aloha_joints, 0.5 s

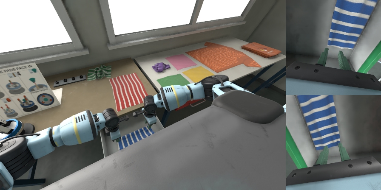R joints 80 41 -100 104 70 -67 -23, 366 -176 752, -13 8 -99, 99 1 -13, 33. L joints 82 14 -101 89 71 -79 -10, 373 40 753, -13 9 -99, -99 0 13, 33. Torso joints 472. Base. Head -25 50. Camera 140 -32 1387, 58 -27 -77, -42 -91 0
[1.423, 0.249, -1.770, 1.559, 1.231, -1.384, -0.178, 0.30, 1.397, 0.722, -1.749, 1.824, 1.224, -1.178, -0.399, 0.30, 0.472, 0.000, 0.000, 0.000, -0.435, 0.874]

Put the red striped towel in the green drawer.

[1.496, 0.294, -1.734, 1.707, 1.240, -1.447, -0.100, 0.32, 1.487, 0.762, -1.737, 1.950, 1.237, -1.245, -0.328, 0.33, 0.472, 0.000, 0.000, 0.000, -0.433, 0.875]
